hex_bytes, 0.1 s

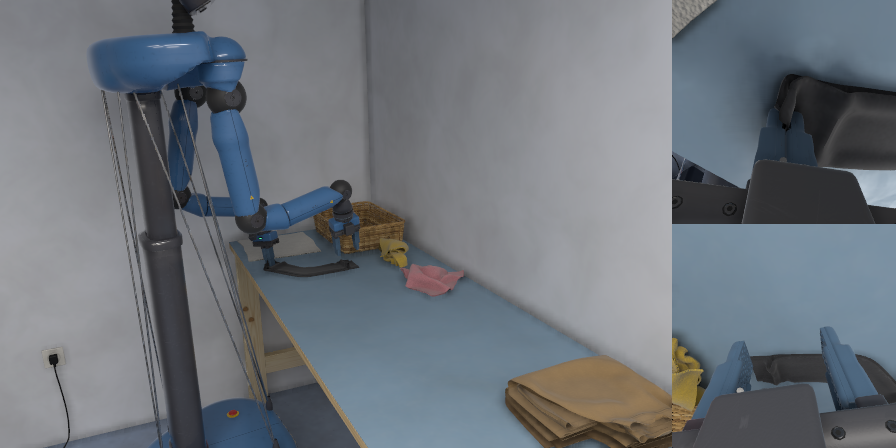R 6 646 1944, 5 97 24, -91 15 -40, 60. L -295 770 2184, 14 99 -8, 84 -16 -51, 5. Base. Camera 788, -1 28 96, 100 5 0

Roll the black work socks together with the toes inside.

8008008008008008005B57FD83879082F8067FFF8E800800800
